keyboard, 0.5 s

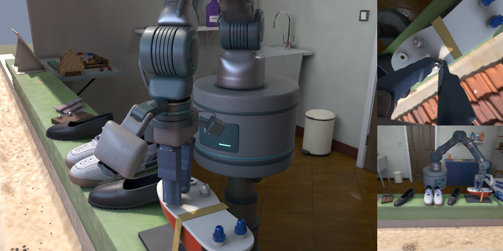R -30 326 573, -1 100 0, -42 0 -91, 15. Base. Camera 470, 0 33 95, 100 1 0

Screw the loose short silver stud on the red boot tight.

> a1 r5 s2 i1 e1 z8
